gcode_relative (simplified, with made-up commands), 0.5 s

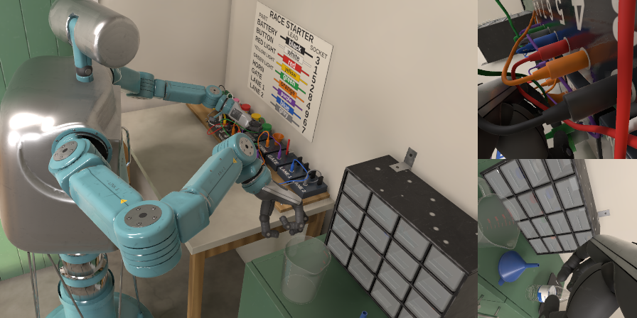R 477 -370 296, 4 -50 -87, 100 9 0, 12, tips 17 28 107, 17 66 108, 7 43 74. L 651 440 75, 87 19 -45, -24 97 -4, 1, tips 18 -35 106, 19 -56 108, 7 -45 62. Base. Camera 174 -1029 994, 22 79 -58, 98 -20 9

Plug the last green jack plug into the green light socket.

T2 G91 G1 X-8.5 Y-12.2 Z1.0 A0.0 B0.0 C0.0 S0.0
